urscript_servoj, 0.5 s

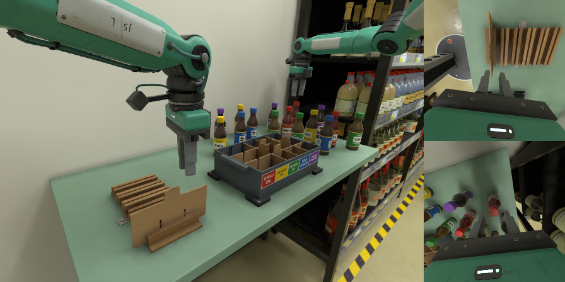R joints 50 38 -31 46 48 -88 -8, 695 -558 192, 1 0 -100, 0 -100 0, 44. L joints 55 51 -96 122 -128 74 -19, 384 206 141, 0 0 -100, 99 -11 0, 22. Torso joints 857. Base. Camera 7 407 353, 77 -53 -35, -56 -83 2
servoj([0.8739, 0.6711, -0.5389, 0.8018, 0.8317, -1.5383, -0.1438]) # right
rq_move(153) # right
servoj([0.9544, 0.8901, -1.6820, 2.1228, -2.2333, 1.2964, -0.3349]) # left
rq_move(204) # left
set_torso([0.857])
set_base([0.000, 0.000, 0.0000])

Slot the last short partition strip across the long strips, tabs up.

servoj([0.8756, 0.6696, -0.5399, 0.7979, 0.8307, -1.5371, -0.1450]) # right
servoj([0.9101, 1.0014, -1.6540, 2.1390, -2.2430, 1.2489, -0.2268]) # left
set_base([0.000, 0.000, 0.0002])
